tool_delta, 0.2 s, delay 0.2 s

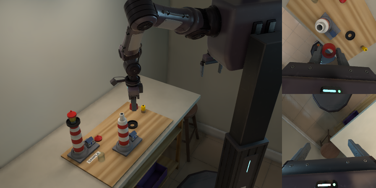R 402 807 1407, 0 100 0, -96 0 -30, 110. L -52 764 1031, 0 100 -1, -12 1 99, 41. Base. Camera 1021, -1 56 83, 100 2 0

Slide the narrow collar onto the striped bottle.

R500500500500500500500 L555472484500500500495 B500500500
